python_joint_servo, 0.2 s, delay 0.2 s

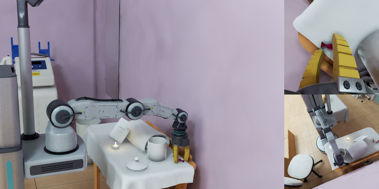R joints -2 86 25 66 114, 670 18 775, 5 0 -100, -92 38 -5, 46. Torso joints 499. Camera -176 -1486 1584, 37 89 -26, 93 -38 3
arm.servo_j([-0.029, 1.507, 0.434, 1.150, 1.991])
arm.gripper.move(0.046)
torso.move(0.499)

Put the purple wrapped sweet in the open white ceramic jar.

arm.servo_j([-0.029, 1.506, 0.429, 1.158, 1.990])
arm.gripper.move(0.036)
